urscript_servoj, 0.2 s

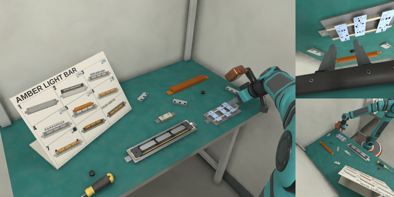R joints 59 -10 124 37 51 -74, 424 -401 67, 56 -4 -83, 8 100 0, 38. Camera 26 399 732, 62 -47 -63, -61 -79 -1
servoj([1.0278, -0.1823, 2.1694, 0.6388, 0.8868, -1.2958])
rq_move(168)

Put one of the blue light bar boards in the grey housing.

servoj([1.0247, -0.1798, 2.1701, 0.6386, 0.8798, -1.2959])
